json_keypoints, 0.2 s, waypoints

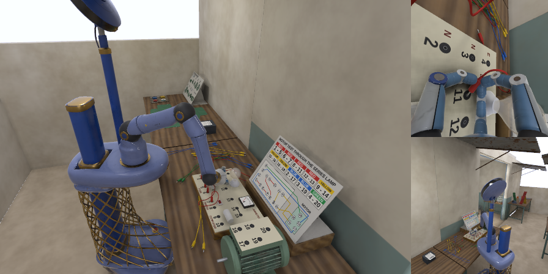R 543 24 70, 30 76 -58, 91 -5 41, 6, tips 0 -13 132, 7 7 131, -7 8 131. Base. Camera 472 -1036 909, -3 88 -48, 100 3 1
{"arm": {"points": [506.6, -67.6, 139.1, 530.6, 24.4, 64.6, 554.6, 23.0, 75.4], "thumb": [0.0, -13.5, 132.3], "index": [6.5, 7.2, 130.5], "middle": [-6.6, 8.0, 130.9]}, "base": [0.0, 0.0, 0.000]}

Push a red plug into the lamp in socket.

{"arm": {"points": [508.9, -67.5, 135.4, 535.9, 24.2, 62.2, 554.1, 23.1, 70.3], "thumb": [0.0, -4.5, 127.1], "index": [1.5, 1.0, 125.5], "middle": [-0.6, 0.0, 124.9]}}
